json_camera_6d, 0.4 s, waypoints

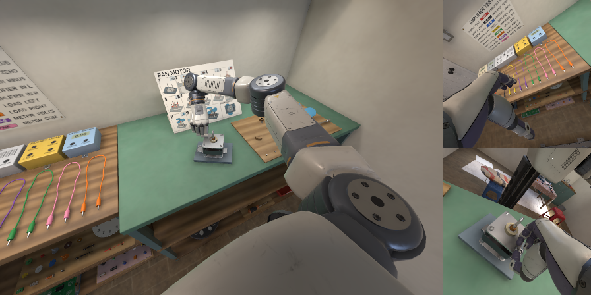R -68 -53 665, 7 75 66, 12 65 -75, 4, tips 17 33 106, 18 60 108, 6 44 74, -10 40 66, -21 39 59. L -518 190 130, 0 69 73, 59 59 -55, 96, tips 15 12 123, 21 -106 124, 4 -106 125, -13 -107 122, -28 -104 102. Base. Camera 528, 0 -69 -73
{"right": {"position": [-0.068, -0.053, 0.665], "rotation": [0.991, -0.127, 0.044, 0.117, 0.653, -0.748], "gripper": 0.004, "thumb": [0.017, 0.033, 0.106], "index": [0.018, 0.060, 0.108], "middle": [0.006, 0.044, 0.074], "ring": [-0.010, 0.040, 0.066], "little": [-0.021, 0.039, 0.059]}, "left": {"position": [-0.518, 0.190, 0.130], "rotation": [0.807, -0.430, 0.405, 0.590, 0.587, -0.554], "gripper": 0.096, "thumb": [0.015, 0.012, 0.123], "index": [0.021, -0.106, 0.124], "middle": [0.004, -0.106, 0.125], "ring": [-0.013, -0.107, 0.122], "little": [-0.028, -0.104, 0.102]}, "base": [0.000, 0.000, 0.000]}

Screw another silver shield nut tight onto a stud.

{"right": {"position": [-0.068, -0.053, 0.665], "rotation": [0.992, -0.121, 0.036, 0.107, 0.655, -0.748], "gripper": 0.000, "thumb": [0.018, 0.034, 0.107], "index": [0.019, 0.053, 0.108], "middle": [0.006, 0.044, 0.074], "ring": [-0.010, 0.040, 0.065], "little": [-0.021, 0.039, 0.059]}, "left": {"position": [-0.518, 0.190, 0.130], "rotation": [0.807, -0.430, 0.405, 0.590, 0.587, -0.554], "gripper": 0.096, "thumb": [0.015, 0.012, 0.123], "index": [0.021, -0.106, 0.124], "middle": [0.004, -0.106, 0.125], "ring": [-0.013, -0.107, 0.122], "little": [-0.028, -0.104, 0.102]}, "base": [0.000, 0.000, 0.000]}
